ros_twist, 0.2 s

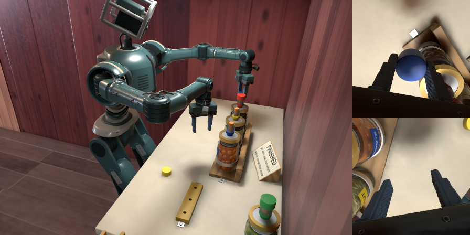R 416 -72 187, 1 1 -100, -83 -56 -2, 60. L 537 315 223, 0 0 -100, 63 -77 0, 42. Base. Camera 653 -1095 791, -29 83 -47, 94 34 2

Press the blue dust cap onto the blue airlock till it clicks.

right_twist: {linear: {x: -0.125, y: -0.140, z: -0.140}, angular: {x: 0.00, y: 0.01, z: -0.04}}
right_gripper: {position: 0.060}
left_twist: {linear: {x: -0.001, y: -0.123, z: 0.188}, angular: {x: 0.00, y: 0.00, z: 0.00}}
left_gripper: {position: 0.033}
cmd_vel: {linear: {x: 0.000, y: 0.000}, angular: {z: 0.00}}
